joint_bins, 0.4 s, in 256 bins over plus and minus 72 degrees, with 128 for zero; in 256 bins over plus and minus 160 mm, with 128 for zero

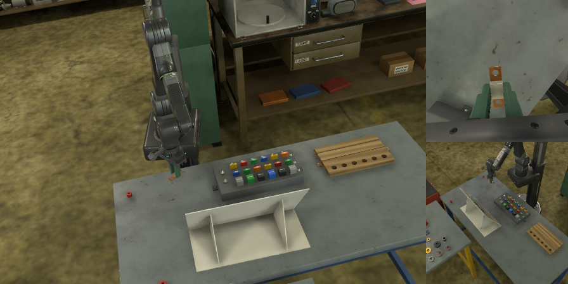R joints -19 26 103 -1 50 63, 452 68 120, 1 -1 -100, -68 -73 0, 18. Torso joints 501. Base. Camera 1804 365 1406, -76 -7 -64, -2 100 -9

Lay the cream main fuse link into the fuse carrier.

115 129 126 128 129 114 0 128 128 128 128
